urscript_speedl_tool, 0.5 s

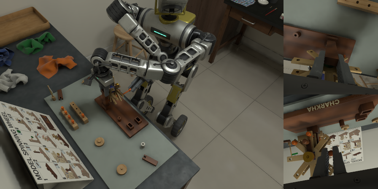R -33 802 698, -66 48 -57, 65 0 -76, 10. L -163 793 668, -2 100 -2, -65 1 76, 25. Base. Camera 938, 1 77 64, 100 -2 0

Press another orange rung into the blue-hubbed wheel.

speedl(in_tool([-0.030, 0.001, 0.053, 0.00, 0.00, 0.00]), a=5) # right
rq_move(255) # right
speedl(in_tool([0.000, 0.000, 0.000, 0.00, 0.00, 0.00]), a=5) # left
rq_move(255) # left
set_base([0.000, 0.000, 0.000])
